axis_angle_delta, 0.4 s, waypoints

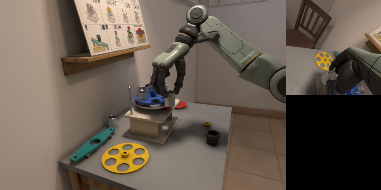R 514 -183 195, 1 0 -100, 84 54 0, 28, tips 20 32 148, 31 79 150, 8 79 149, -14 51 67. Camera 500 439 397, 17 -93 -32, -99 -15 -6

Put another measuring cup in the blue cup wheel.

position: 4.8 -3.8 1.5; rotation: 0.00 0.04 1.00 5.8; gripper: 1.3; thumb: 0.2 1.6 -0.4; index: -0.1 -0.9 -0.2; middle: 0.0 -0.8 -0.3; ring: 0.0 0.0 0.0
